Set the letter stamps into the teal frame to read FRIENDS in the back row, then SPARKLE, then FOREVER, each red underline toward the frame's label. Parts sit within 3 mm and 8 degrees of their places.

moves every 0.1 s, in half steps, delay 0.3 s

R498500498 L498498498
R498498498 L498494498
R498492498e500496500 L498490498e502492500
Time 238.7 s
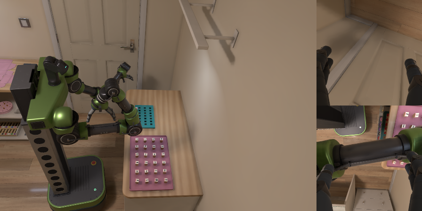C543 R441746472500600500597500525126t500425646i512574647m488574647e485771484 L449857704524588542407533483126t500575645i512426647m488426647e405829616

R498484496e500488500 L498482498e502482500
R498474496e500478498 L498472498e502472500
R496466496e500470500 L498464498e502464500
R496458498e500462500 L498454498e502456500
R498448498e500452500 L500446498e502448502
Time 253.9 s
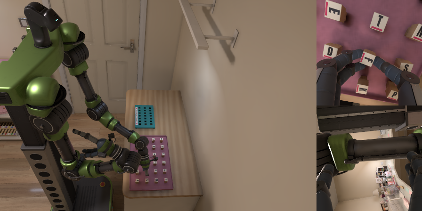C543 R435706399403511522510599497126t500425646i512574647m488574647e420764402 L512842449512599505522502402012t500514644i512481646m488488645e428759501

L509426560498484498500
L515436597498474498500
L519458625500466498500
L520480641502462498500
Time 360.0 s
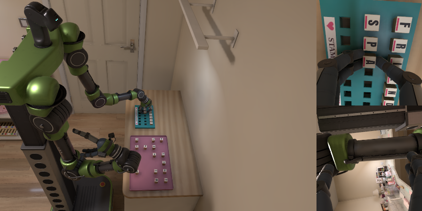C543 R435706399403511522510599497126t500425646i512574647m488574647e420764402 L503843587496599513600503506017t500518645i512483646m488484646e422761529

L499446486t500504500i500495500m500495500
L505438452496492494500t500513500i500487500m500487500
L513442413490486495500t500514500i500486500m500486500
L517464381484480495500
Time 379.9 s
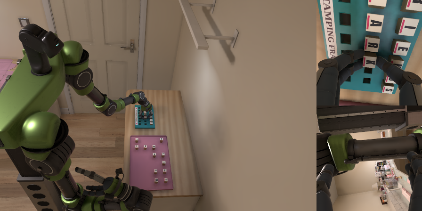C543 R450706356403511522510599497126t500425646i512574647m488574647e434764359 L505843572497600500599503511018t500518645i512484646m488483646e441754506

L518438459498500498500t500513500i500487500m500487500
L536440424t500514500i500486500m500486500
L550458395494502496500m500488500
L555476381492502496500t500505500
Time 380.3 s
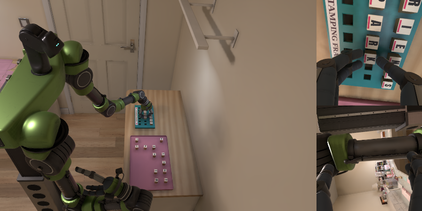C543 R450706356403511522510599497126t500425646i512574647m488574647e434764359 L505839572497600500599503511024t500522645i512480646m488480646e440755504

L557490373490502497500i500497500
L557496371490500497500
L557498371490500497500
L555498371490500497500
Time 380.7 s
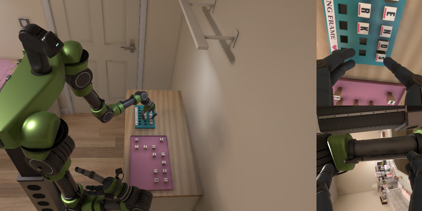C543 R449706356403511522510599497126t500425646i512574647m488574647e434764359 L512832558498600497599502510051t500535645i512467646m488467646e438759495

L553498369490502497500
L553498369490502497500
L550498367488502497500
L548498367488502497500
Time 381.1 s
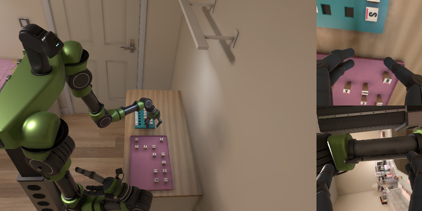C543 R450706356403511522510599497126t500425646i512574647m488574647e434764359 L521831537500600492600501510052t500535645i512466646m488466646e437761487

L546498367488502497500
L546500367488502497500
L544506367486504499500
L541512371486504499500
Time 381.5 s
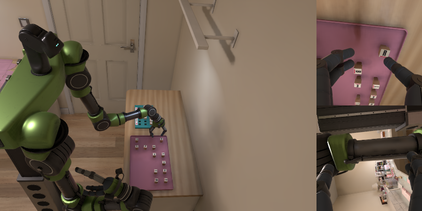C543 R450706356403511522510599497126t500425646i512574647m488574647e434764359 L530831516501599486600500509052t500535645i512466646m488466646e436761482

L532522396488502501500
L522528425490500503500
L510524457494500502500
hold
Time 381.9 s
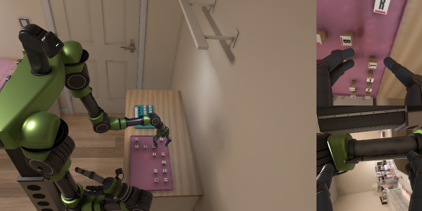C543 R450706355403511522510599497126t500425646i512574647m488574647e434764359 L537832494501598480600500507052t500535645i512466646m488466646e438761478

L500504494
hold
hold
hold
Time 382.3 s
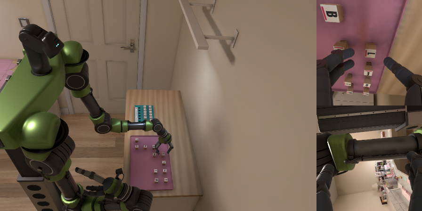C543 R450706355403511522510599497126t500425646i512574647m488574647e434764359 L540836485500597476600502507052t500535645i512466646m488466646e441761477

hold
hold
L498498502
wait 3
L500512500t500496500i500504500m500504500
L500524500t500488500i500512500m500512500
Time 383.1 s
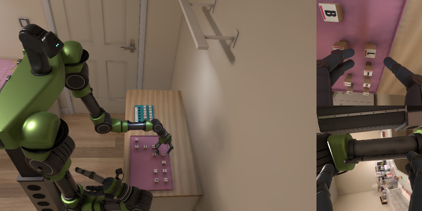C543 R450706355403511522510599497126t500425646i512574647m488574647e434764359 L540836485500597476600502507052t500535645i512466646m488466646e441761477

L500532500500502500500
L498532500t500489500i500512500m500512500
L498524500t500489500i500512500m500512500
Lt500498500i500502500m500502500
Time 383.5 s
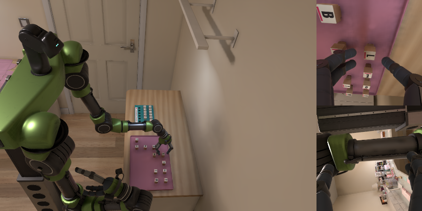C543 R450706355403511522510599497126t500425646i512574647m488574647e434764359 L540838485500597476600502506040t500529645i512472646m488472647e442760477

Lt500494498i500505498m500505498
L498502500t500498499i500502499m500502499
Lt500493498i500506499m500506499
Lt500489497i500509498m500509498
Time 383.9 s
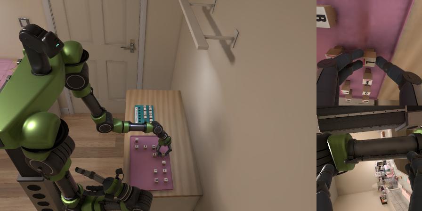C543 R450706355403511522510599497126t500425646i512574647m488574647e434764359 L541842485500597476600502506021t500520645i512481647m488481647e443760478

L498494500t500488496i500510497m500510497
L498488500
L498468500
L496448504
L488430531502498498500
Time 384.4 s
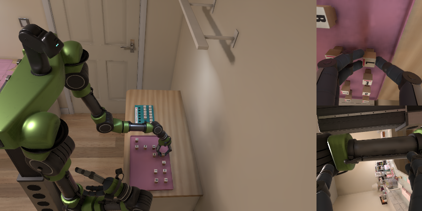C543 R450706355403511522510599497126t500425646i512574647m488574647e434764359 L541842485500597476600502506017t500517644i512483646m488483646e443760478

L476428564504498498500
L463444596504498500500
L454466615504498504500
L451484625502498506500
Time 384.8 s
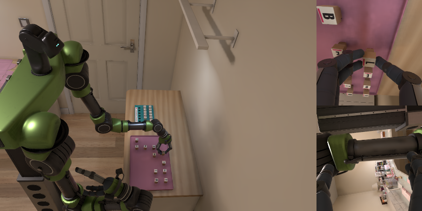C543 R450706355403511522510599497126t500425646i512574647m488574647e434764359 L540836486500597476600501506017t500517644i512483646m488483646e441761477

L449494629500498508500
L447498629500500508500
L445500629498500508500
L443498627
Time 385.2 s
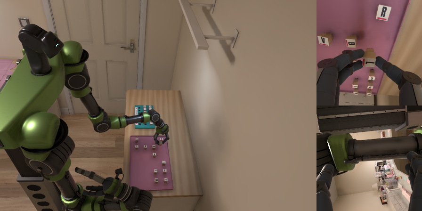C543 R449706355403511522510599497126t500425646i512574647m488574647e434764359 L534829503500598478600502507017t500517644i512483646m488483646e438761480

L443498627498500504500
L439498626498500502500
L439498626
L437498626498500498500
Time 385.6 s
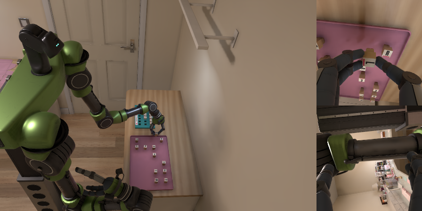C543 R450706356403511522510599497126t500425646i512574647m488574647e434764359 L526829524496597477600506508017t500517644i512483646m488483646e440760487

L435500624500500496500
L435512620
L438526612500500494500
L453540581
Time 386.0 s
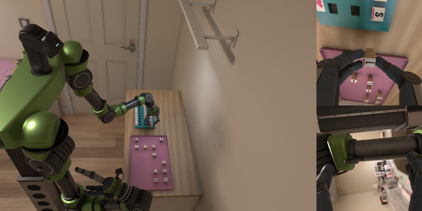C543 R450706356403511522510599497126t500425646i512574647m488574647e434764359 L516829544495597476600507507017t500517644i512483646m488483646e441757496

L471546548
L487536519
L494520504502500500500
hold
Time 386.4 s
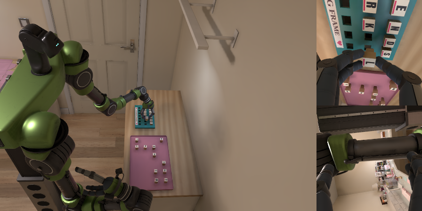C543 R449706356403511522510599497126t500425646i512574647m488574647e434764359 L507832562498597475600504507017t500517644i512483646m488483646e442753507

hold
hold
hold
hold
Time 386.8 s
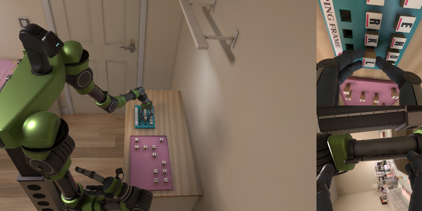C543 R450706356403511522510599497126t500425646i512574647m488574647e434764359 L505837565499597475600503507017t500517644i512483646m488483646e443751510

L500502498502498500500
L500506498502496500500
L500510498
L500512498
L500512498
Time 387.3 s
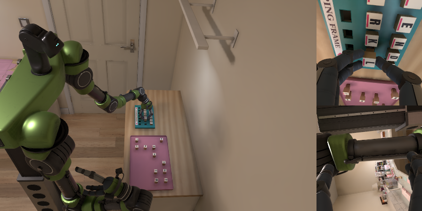C543 R450706356403511522510599497126t500425646i512574647m488574647e434764359 L505838565499597476600503508017t500517644i512483646m488483646e443751510

L498514498
L498514498
L498514498
L498512498
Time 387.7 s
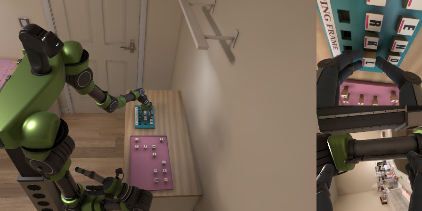C543 R450706356403511522510599497126t500425646i512574647m488574647e434764359 L506840565499597476600503509017t500517644i512483646m488483646e443751511

L498508498
hold
hold
hold
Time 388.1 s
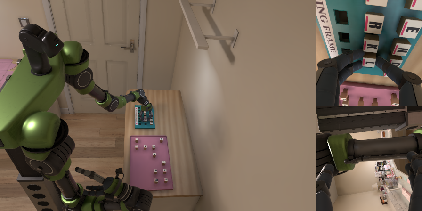C543 R450706356403511522510599497126t500425646i512574647m488574647e434764359 L505842564499597476600503509017t500517644i512483646m488483646e444750512

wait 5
Lt500495498i500506498m500506498
L498496498t500499500i500501500m500501500
L498492496t500501500i500499500m500499500
L498484496t500502500i500497500m500497500
L498466494500502500500t500503500i500496500m500496500
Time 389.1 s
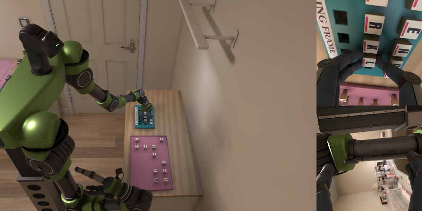C543 R450706356403511522510599497126t500425646i512574647m488574647e434764359 L505843565499597476600503509017t500517644i512483646m488483646e444750512

L503446486500506500500t500507500i500492500m500492500
L517440455502518498500t500515500i500485500m500486500
L536444422504532498500m500487500
L546462393506542500500t500510500
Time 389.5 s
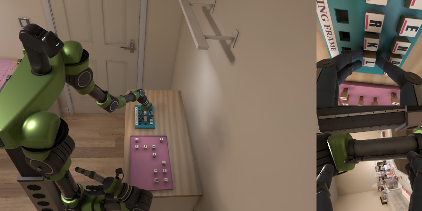C543 R450706356403511522510599497126t500425646i512574647m488574647e434764359 L505841564499597476600503509022t500520645i512480646m488480646e443751511

L551478381508548500500
L553490375508550498500t500502501
L551496373506552496500
L549498371506552496500
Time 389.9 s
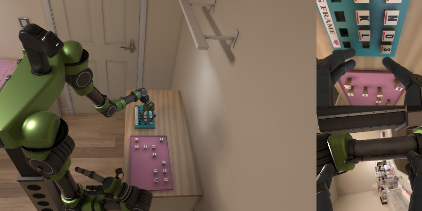C543 R449706356403511522510599497126t500425646i512574647m488574647e434764359 L510832555496598478600503495050t500534645i512467646m488467647e442755503

L549498371506552496500
L547498371506550496500
L545498369504550496500
L542498367504550496500
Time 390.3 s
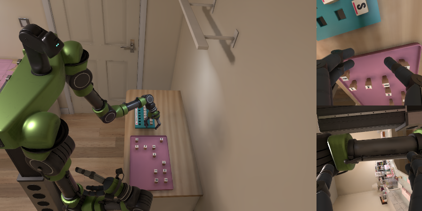C543 R450706356403511522510599497126t500425646i512574647m488574647e434764359 L519831535492598484594502467053t500536646i512466646m488466646e442758494

L542498367504552496500
L540498367504552494500
L538498368504550494500
L536498368504550494500
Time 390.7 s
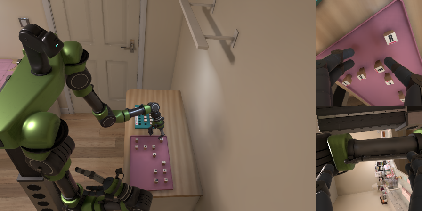C543 R450706356403511522510599497126t500425646i512574647m488574647e434764359 L526831514491599490582502442053t500536646i512466646m488466646e444759487

L534498366504550494500
L532500366502552492500
L530500366502552492500
L528498366502550492500
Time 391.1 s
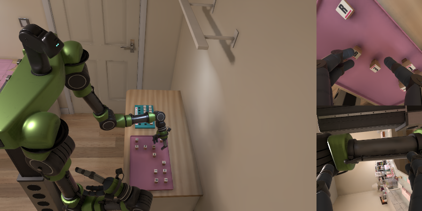C543 R450706356403511522510599497126t500425646i512574647m488574647e434764359 L533831493491600496562502422053t500536646i512466646m488466646e447759482

L526498366502550492500
L524502366502550492500
L521508371500550494500
L516516393500542494500
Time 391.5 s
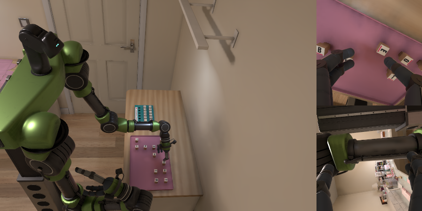C543 R450706355403511522510599497126t500425646i512574647m488574647e434764359 L539831472494600500537502407053t500536646i512466646m488466646e451757476

L511524419500530496500
L505520454498518498500
L501510478498508498500
hold
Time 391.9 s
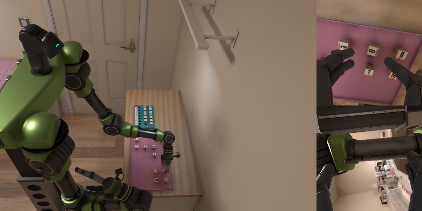C543 R450706355403511522510599497126t500425646i512574647m488574647e434764359 L543832451498600502511502401053t500536646i512466646m488466646e458754470

hold
L498498500
hold
hold
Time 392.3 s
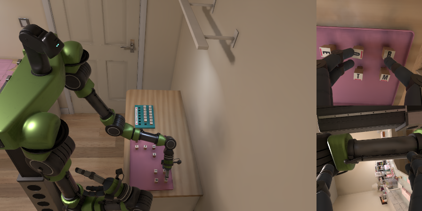C543 R450706355403511522510599497126t500425646i512574647m488574647e434764359 L544835445499600502503502400053t500536646i512466646m488466646e461753468

hold
L500500502
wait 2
L498498502
hold
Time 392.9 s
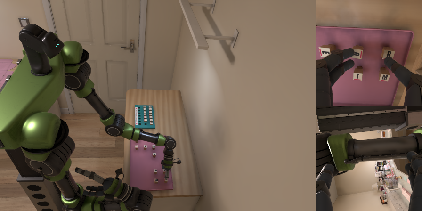C543 R450706355403511522510599497126t500425646i512574647m488574647e434764359 L544835445500600501503501400053t500536646i512466646m488466646e461753468

hold
B500504500
B500516500
B500532500
B500543500
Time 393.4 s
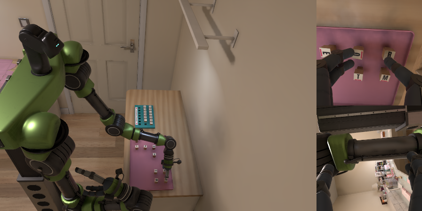C543 R450706355403511522510599497126t500425646i512574647m488574647e434764359 L544835445500600501503501400053t500536646i512466646m488466646e461753468

B500545500
B500538500
B500525500
hold
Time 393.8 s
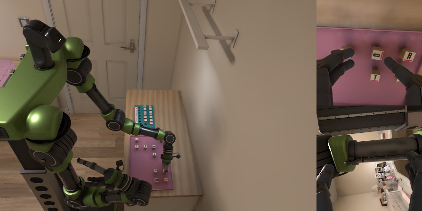C543 R448707369403511522510599498126t500425646i512574647m488574647e433764370 L543835459500600502503502400053t500536646i512466646m488466646e460753480

hold
hold
hold
hold
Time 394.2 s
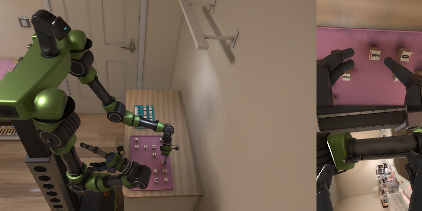C543 R448706381403511522510599497126t500425646i512574647m488574647e432764382 L542835470500600501503501400053t500536646i512465646m488466646e459753491

hold
hold
hold
hold
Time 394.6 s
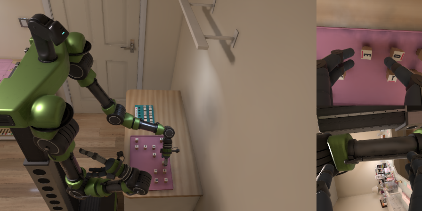C543 R448707377403511522510599498126t500425646i512574647m488574647e432764381 L542835467500600502503502400053t500536646i512465646m488466646e459753490

hold
hold
hold
hold
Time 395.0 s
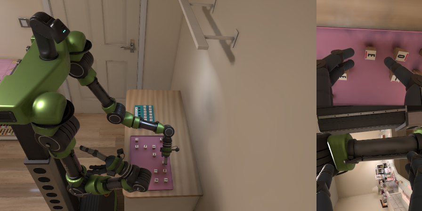C543 R448706378403511522510599497126t500425646i512574647m488574647e432764382 L542835468500600501503501400053t500536646i512465646m488466646e459753491

L496514504t500497500i500502500m500502500
L496528504t500489500i500511500m500511500
L496536502t500488500i500512500m500512500
L498534502t500487500i500512500m500512500
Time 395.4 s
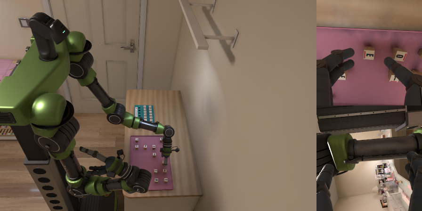C543 R448706378403511522510599497126t500425646i512574647m488574647e432764381 L542835468500600501503501400053t500536646i512466646m488466646e459753490

L498524500t500487500i500512500m500512500
L498516502t500497499i500501500m500501500
Lt500493498i500505499m500505499
Lt500499500i500505500m500505500
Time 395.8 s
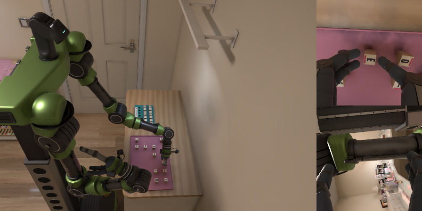C543 R448706378403511522510599497126t500425646i512574647m488574647e432764382 L542841468500600501503501400028t500523646i512477646m488477647e461752491

Lt500494499i500504499m500505499
Lt500490497i500507498m500507498
L496494500t500485494i500508497m500508497
L498488500m500509497
